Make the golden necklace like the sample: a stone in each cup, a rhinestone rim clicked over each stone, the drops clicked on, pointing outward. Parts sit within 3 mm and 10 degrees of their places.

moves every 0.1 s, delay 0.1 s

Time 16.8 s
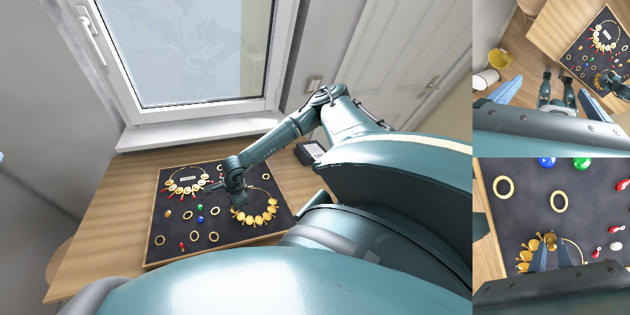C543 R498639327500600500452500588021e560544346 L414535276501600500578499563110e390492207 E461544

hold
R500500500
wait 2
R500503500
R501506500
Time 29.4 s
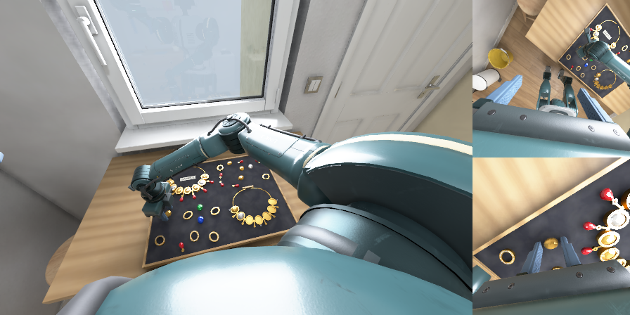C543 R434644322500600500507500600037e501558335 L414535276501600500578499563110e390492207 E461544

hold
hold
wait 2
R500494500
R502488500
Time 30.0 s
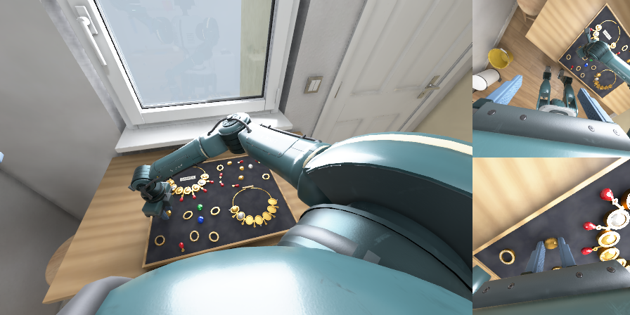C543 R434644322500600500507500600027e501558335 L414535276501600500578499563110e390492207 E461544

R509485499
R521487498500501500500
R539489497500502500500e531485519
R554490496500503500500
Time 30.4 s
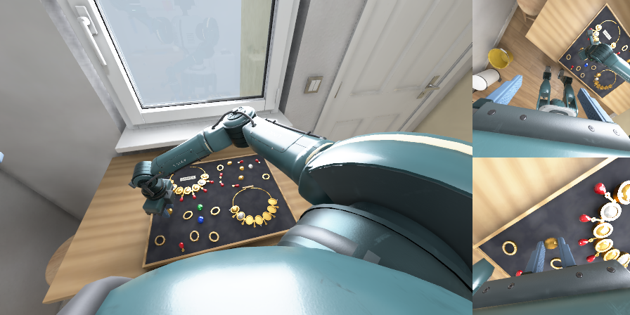C543 R438639322500600500507500600027e506554338 L414535276501600500578499563110e390492207 E461544

R563492495500504500500
R566495495500504499500
R566498495499504499500
R566500494499504499500
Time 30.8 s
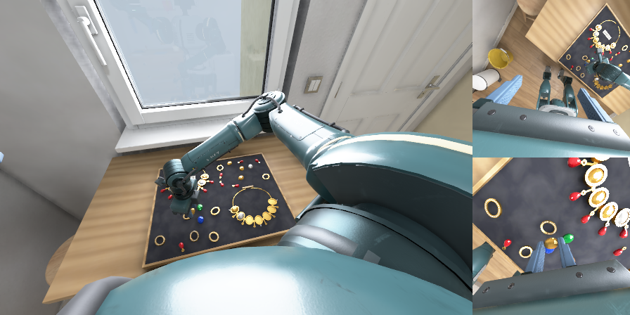C543 R463636320500600501512499599027e526549346 L414535276501600500578499563110e390492207 E461544

R567502494500503500500
R565504494500503500500e557495497
R563506495500504499500
R559507496500504499500
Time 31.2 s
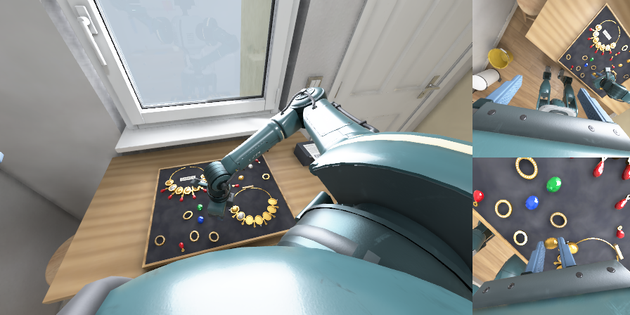C543 R490636318499600500517500598027e551547347 L414535276501600500578499563110e390492207 E461544

R548507496
R535505496e537505485
R519503499500501499500e523505490
R508501500
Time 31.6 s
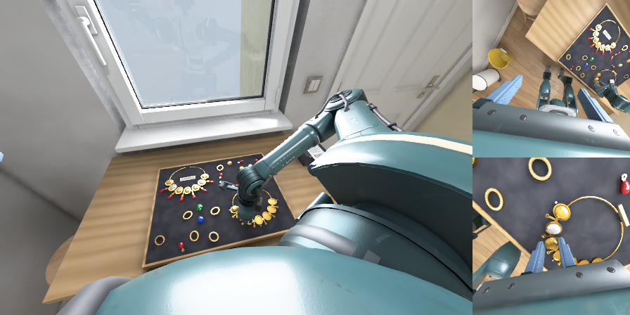C543 R510638316500600500521500598027e571547342 L414535276501600500578499563110e389492207 E461544

hold
R500500500
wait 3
R500504501
R500507501
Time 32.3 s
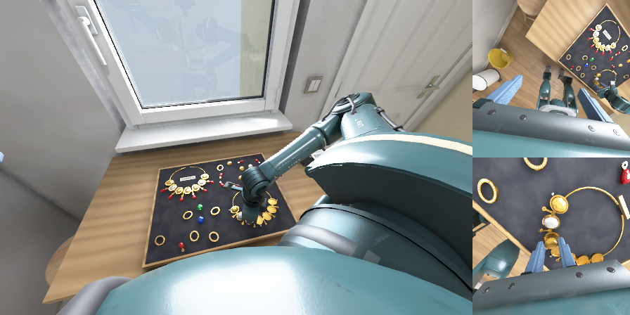C543 R513639316500600500522500598027e574548340 L414535276501600500578499563110e390492207 E461544

R500508500
R500507500
R500506500
R500504500
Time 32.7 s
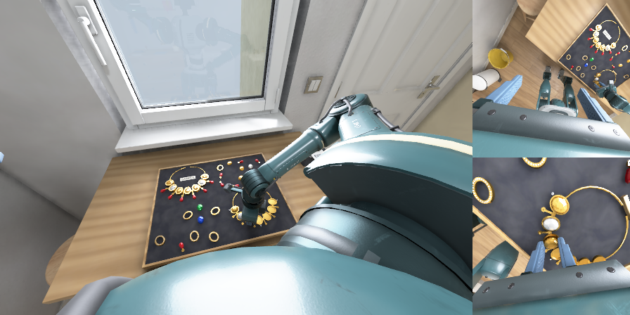C543 R513642316500600500522500598027e573549341 L414535276501600500578499563110e390492207 E461544

R500504500
R500503500
R500502500
hold
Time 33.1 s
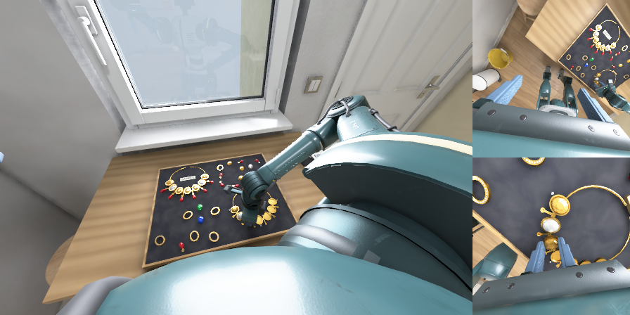C543 R513643316500600500522500598027e572550341 L414535276501600500578499563110e390492207 E461544

hold
R500501500500500500510
hold
hold
hold
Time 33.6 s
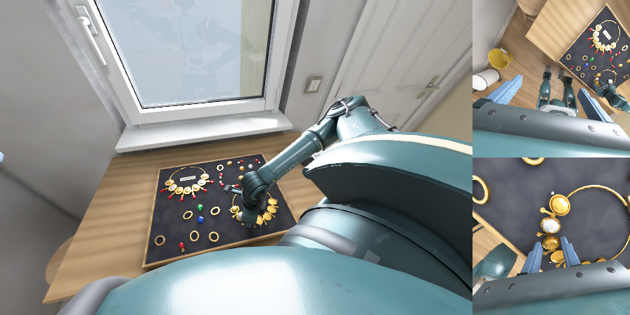C543 R513644316500600500522500598037e572550341 L414535276501600500578499563110e390492207 E461544

R500497500
R500492500
R499487505500501500500
R498486514500504500500
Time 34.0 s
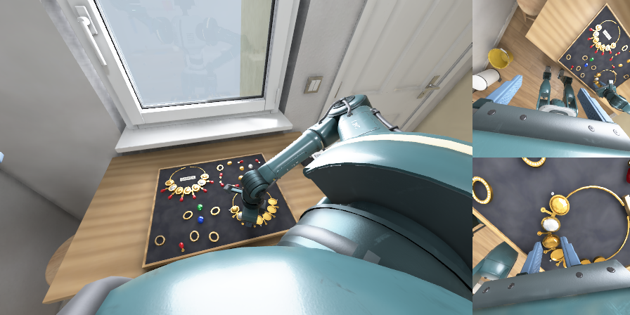C543 R513642316500600500522500598037e573549341 L414535276501600500578499563110e390492207 E461544

R496487529500509500500
R495488546500514500500
R493491557500517500500e504490500
R493495562500518500500e496492503
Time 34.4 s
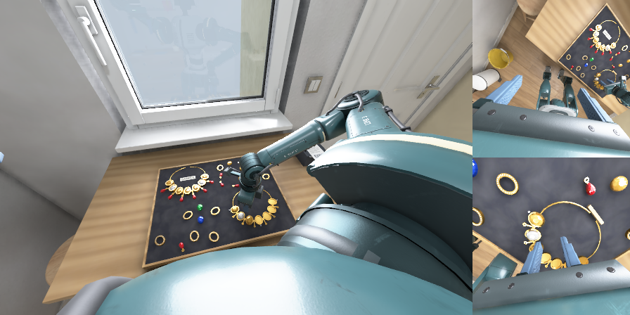C543 R511636331500600500536500593037e576546340 L414535276501600500578499563110e390492207 E461544

R493500562500519500500e491496505
R493505560500518500500e485500507
R494507551500516500500e483504507
R495507539501512500500e485502506
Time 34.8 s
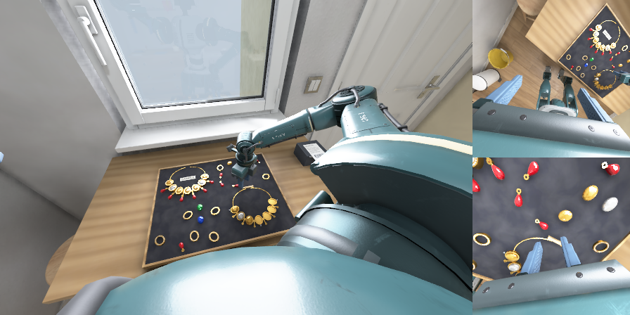C543 R508637356500600499560500580037e572544341 L414535276501600500578499563110e390492207 E461544

R497505525501507500500
R499503512501503500500
R500501504
hold
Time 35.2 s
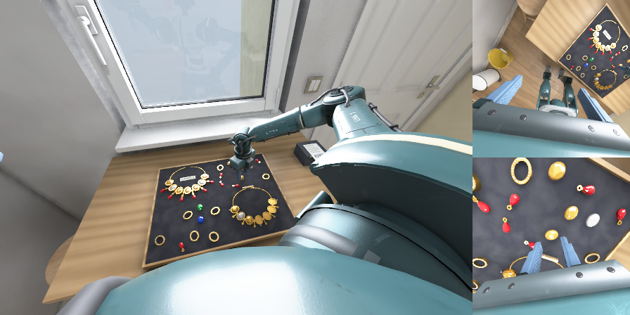C543 R507639365500600500567500574037e567545343 L414535276501600500578499563110e390492207 E461544

hold
hold
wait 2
R498506502500502500500
R497511505500503500500
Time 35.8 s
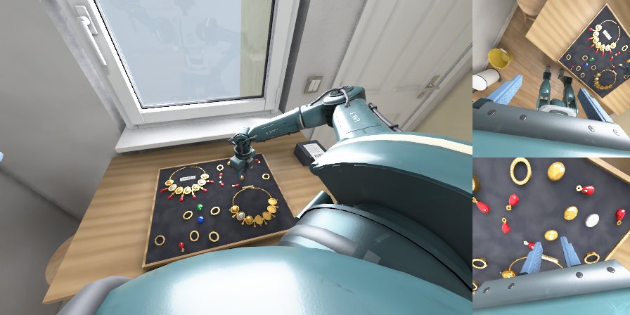C543 R507639365500600500567500574037e567545343 L414535276501600500578499563110e390492207 E461544

R497513504
R497510503500501500500
R499507501
R500504501
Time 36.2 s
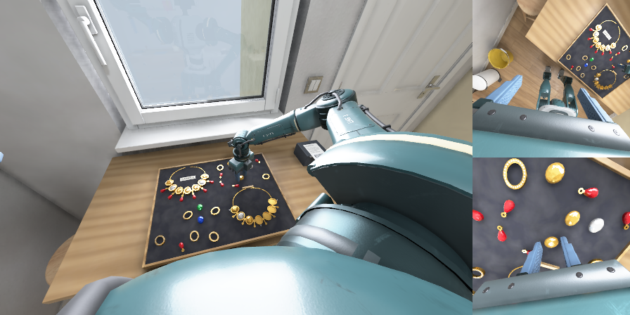C543 R505644367501600500569500572037e564547344 L414535276501600500578499563110e390492207 E461544

R500502500
hold
hold
R500500500500500500484
hold
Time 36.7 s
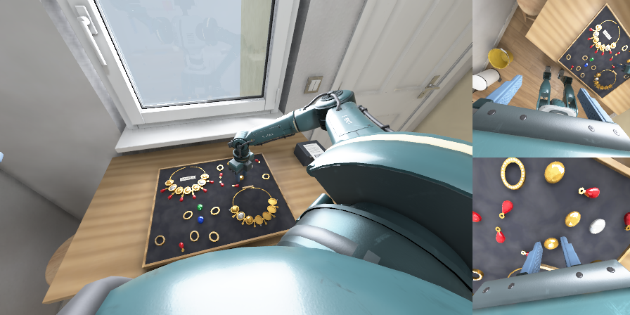C543 R505644367501600500569500572037e564547344 L414535276501600500578499563110e390492207 E461544

hold
hold
hold
hold
R500493500
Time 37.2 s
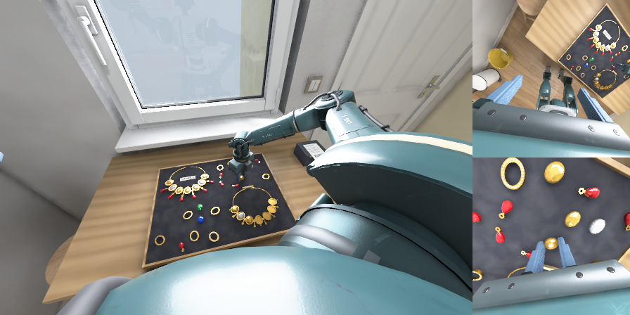C543 R505644367501600500569500572027e564547344 L414535276501600500578499563110e390492207 E461544

R500487498
R502484490500495501500
R507486479500488500500
R513487462500479500500
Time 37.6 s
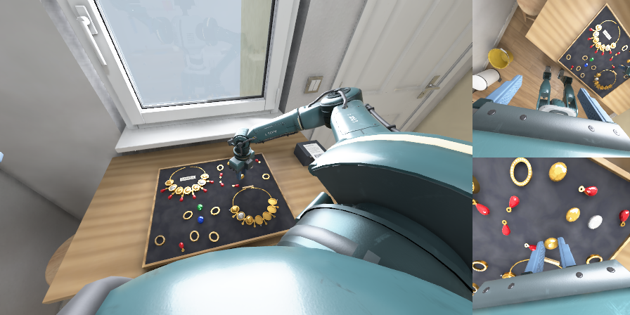C543 R506639364500600500566500576027e567546344 L414535276501600500578499563110e390492207 E461544

R517489447500471500500
R519494437500466500500
R520499435499465499500
R519504437499465499500e516500491
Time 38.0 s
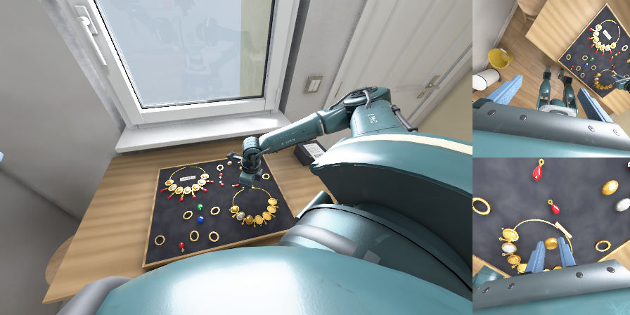C543 R513636342500600501528499596027e578543339 L414535276501600500578499563110e390492207 E461544

R518507441499467499500e511501494
R514507453500474500500
R511507466500482500500
R505505481499490500500e502506498
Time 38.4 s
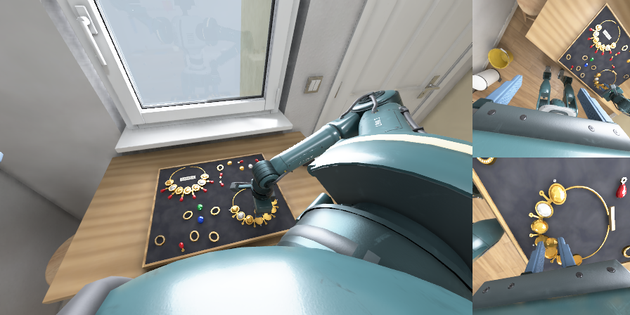C543 R520638320500600501486499599027e583544336 L414535276501600500578499563110e390492207 E461544

R502502492499496500500e502504498
Re501501499
hold
hold
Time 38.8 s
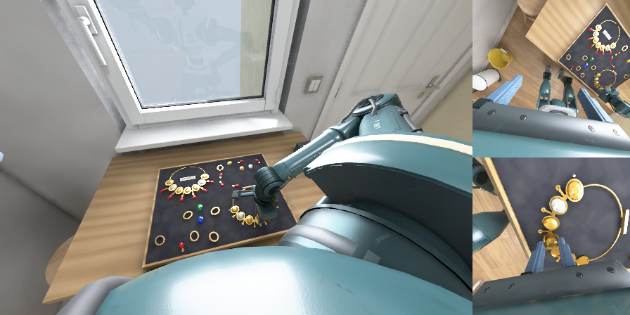C543 R521639316500600500480500598027e584546335 L414535276501600500578499563110e390492207 E461544

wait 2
R500504500
R500507500
R501508500
R501507500
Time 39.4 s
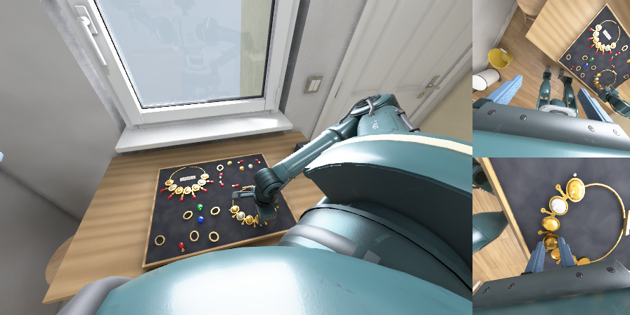C543 R521641316500600500480500598027e583546335 L414535276501600500578499563110e390492207 E461544

R501506500
R500505500
R500504500
R500503500
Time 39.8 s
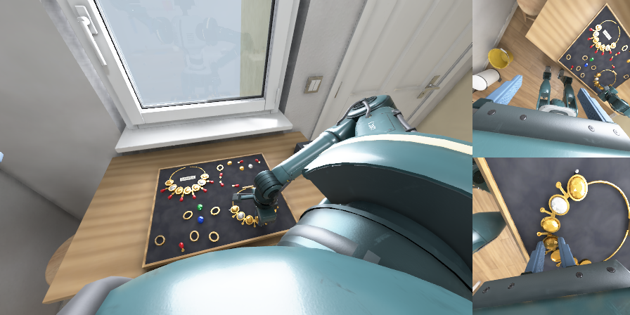C543 R521643316500600500480500598027e582547336 L414535276501600500578499563110e390492207 E461544

R500502500
hold
hold
R500500500
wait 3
R500500500500500500510
hold
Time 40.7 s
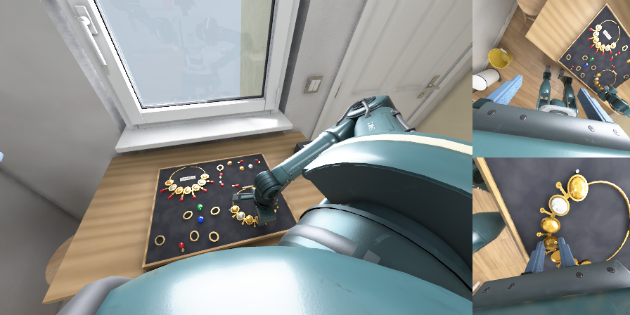C543 R521643316500600500480500598027e582548336 L414535276501600500578499563110e390492207 E461544

hold
hold
R500498500
R500494500
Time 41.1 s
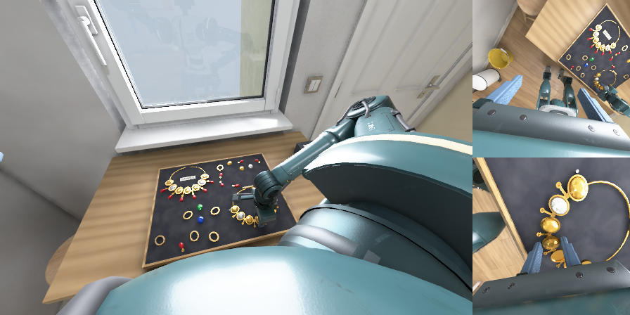C543 R521643316500600500480500598037e582548336 L414535276501600500578499563110e390492207 E461544

R499489503500501500500
R495488511500503500500
R490488524500507500500
R484490541500512500500
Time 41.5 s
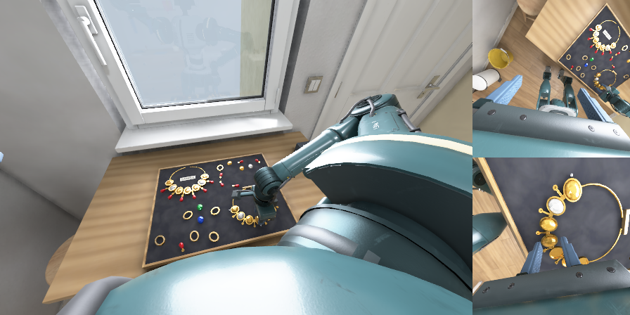C543 R520640318500600500482500598037e583546335 L414535276501600500578499563110e390492207 E461544

R479491554500516500500
R477493559500518500500
R477495560500518500500e477497513
R477497560500517500500e472498514
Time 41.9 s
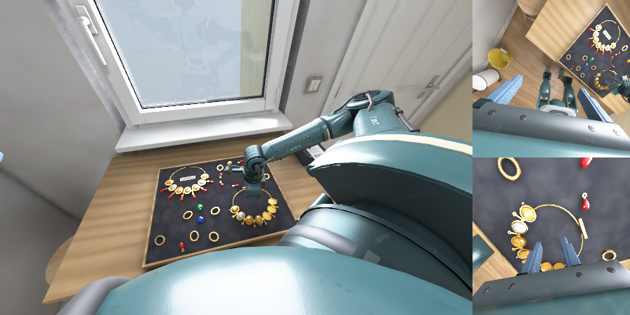C543 R513636338500600500503500600037e579545338 L414535276501600500578499563110e390492207 E461544

R477499560501517500500e468500514
R477502560501518500500
R477504560501518500500
R478506558500517500500
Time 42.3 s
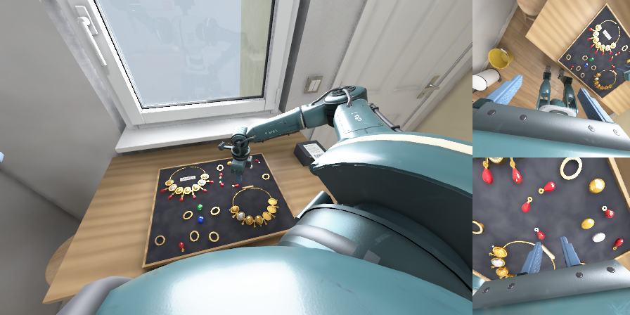C543 R503636364500600500528500596037e566545344 L414535276501600500578499563110e390492207 E461544

R481506552500515500500
R486506540501512500500
R491505528501508500500
R496503514501504500500
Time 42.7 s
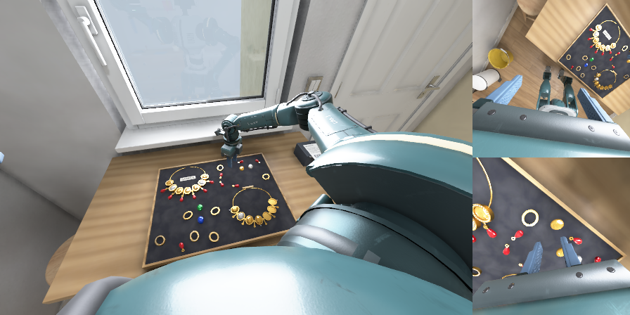C543 R494638385500600499548501587037e550550347 L414535276501600500578499563110e390492206 E461544

R499501505
hold
R500501501
hold
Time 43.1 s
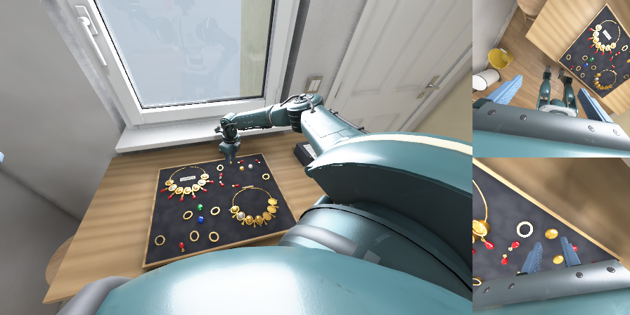C543 R493639389500600500552500586037e547551347 L414535276501600500578499563110e390492207 E461544

R500500500
hold
hold
hold
R497506503
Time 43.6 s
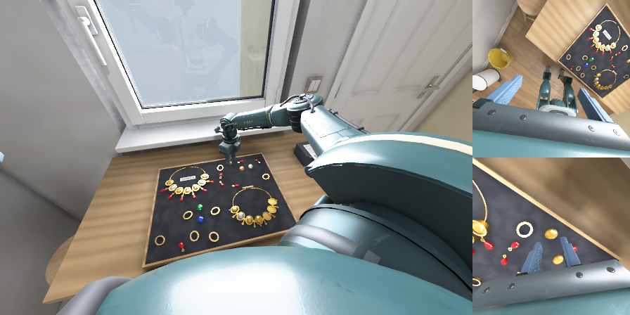C543 R493639389500600500552500586037e547551347 L414535276501600500578499563110e390492207 E461544

R495512505
R495514504
R497511502
R499507501
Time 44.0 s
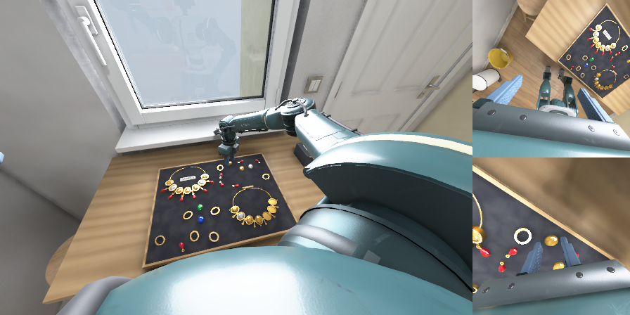C543 R491643390500600500552500586037e543554347 L414535276501600500578499563110e390492207 E461544

R500504500
hold
hold
hold
R500500501500500500484
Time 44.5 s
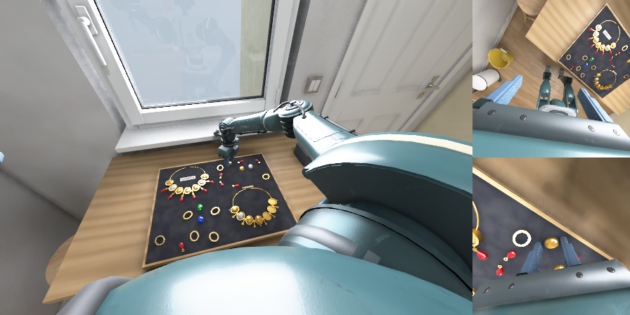C543 R491645390500600500551500586037e542555347 L414535276501600500578499563110e390492207 E461544

hold
hold
hold
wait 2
R500494499
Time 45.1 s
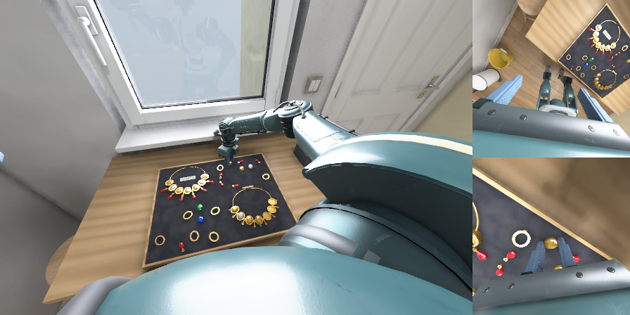C543 R491645390500600500551500586027e542555346 L414535276501600500578499563110e390492207 E461544

R501488498500499500500
R505485492500496500500
R510487481500491500500
R518489465500483500500
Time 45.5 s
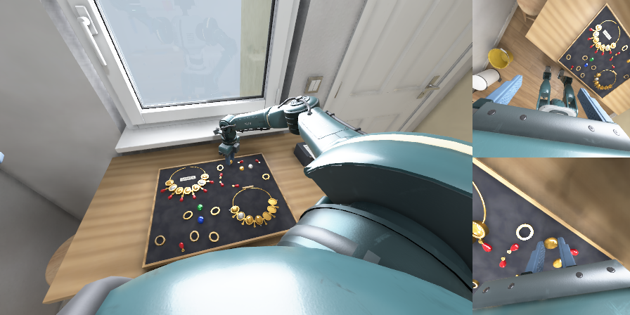C543 R493640388500600500548500588027e545552347 L414535276501600500578499563110e390492207 E461544

R526491451500476500500e546482495
R531492444499473500500
R531495441499472499500
R531498441499472499500
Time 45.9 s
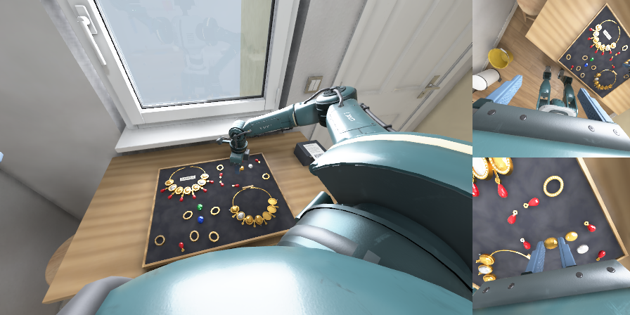C543 R503636368500600501516499599027e563545345 L414534276501600500578499563110e390492207 E461544

R532500441499472499500
R532502441499472500500
R531505441500472500500
R530506443500472500500
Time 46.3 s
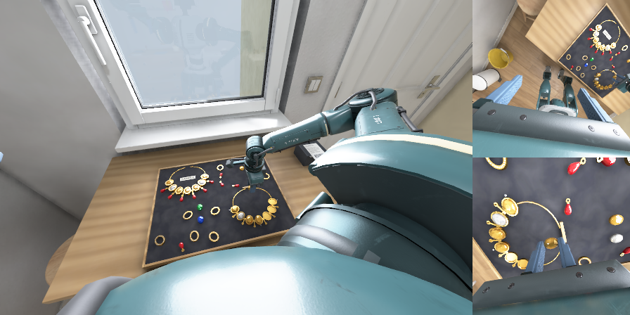C543 R517636343500600501475499597027e580544337 L414534276501600500578499563110e390492207 E461544

R528507447499474499500
R523506457499480499500
R516505470500486500500
R509503484500492500500
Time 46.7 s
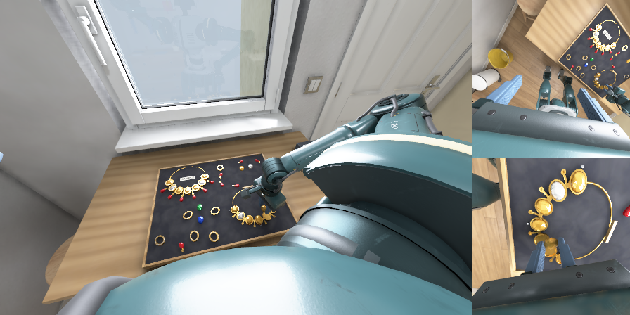C543 R527638323500600500445500583027e591544330 L414534276501600500578499563110e390492207 E461544

R503501493
R501500498499499500500
hold
hold
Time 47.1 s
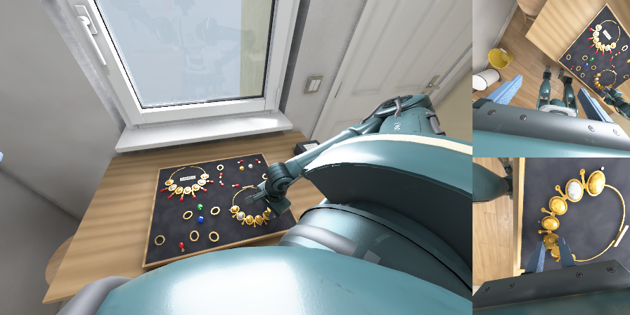C543 R529639320500600500440500580027e593544328 L414535276501600500578499563110e390492207 E461544

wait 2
R500504500
R501507500
R501508500
R501507500
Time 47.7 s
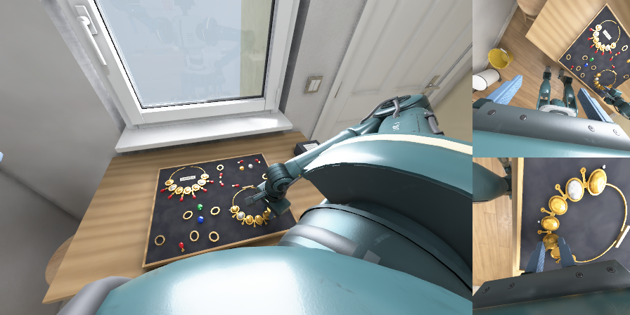C543 R529640320500600500440500580027e592544329 L414534276501600500578499563110e390492207 E461544

R500505500
R500504500
R500504500
R500504500
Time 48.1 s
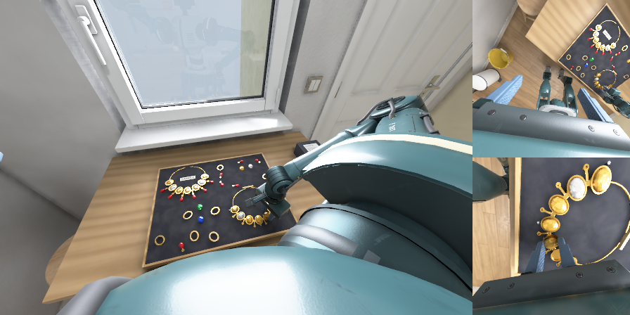C543 R529643320499600500440500580027e591545329 L414534276501600500578499563110e390492207 E461544

hold
hold
R500500500
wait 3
R500500500500500500510
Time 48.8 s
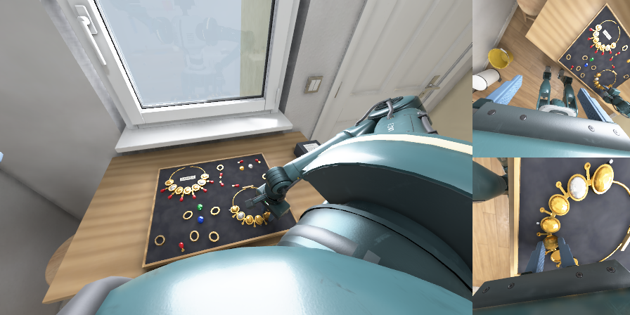C543 R529643320500600500440500580027e591545330 L414535276501600500578499563110e390492207 E461544

hold
hold
hold
R500498500
R500493500
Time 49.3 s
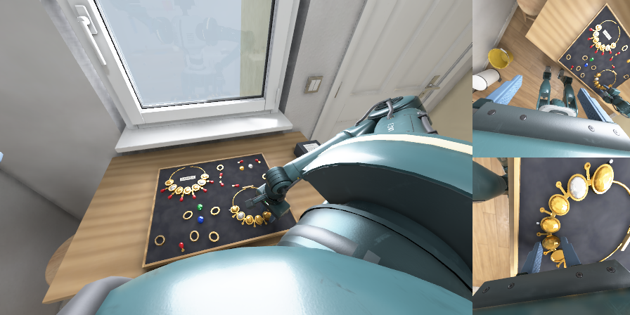C543 R529643320500600500440500580037e591545330 L414534276501600500578499563110e390492207 E461544

R500489504500501500500
R499488512500504500500
R496488526500508500500
R493489545500513500500
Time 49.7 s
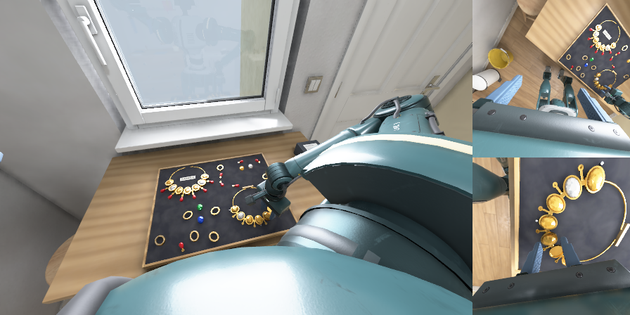C543 R529640322499600500442500582037e593544328 L414534276501600500578499563110e390492207 E461544

R491490558500517500500
R491493564500519500500
R491496564500520500500
R491499564501519500500
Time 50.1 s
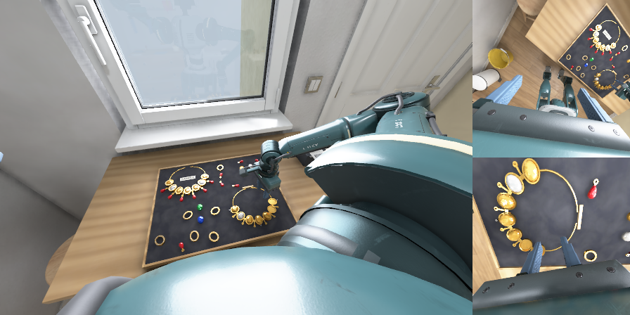C543 R526636344500600500462500593037e590543331 L414534276501600500578499563110e390492207 E461544

R490502564501519500500e472502519
R491506563500519500500e467504520
R492507557501517500500e467505518
R495507544501513500500
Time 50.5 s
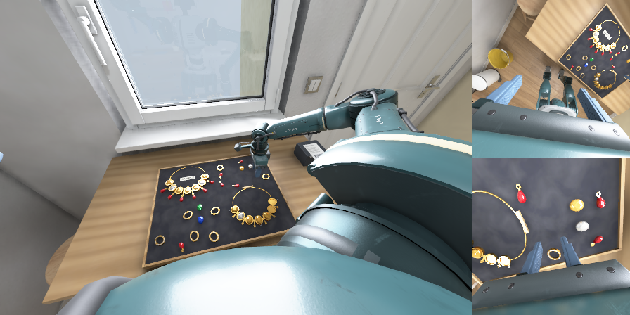C543 R522636371500600499489501599037e579544338 L414535276501600500578499563110e390492207 E461544

R497504529501508500500
R499502514501504500500
R500501505
hold
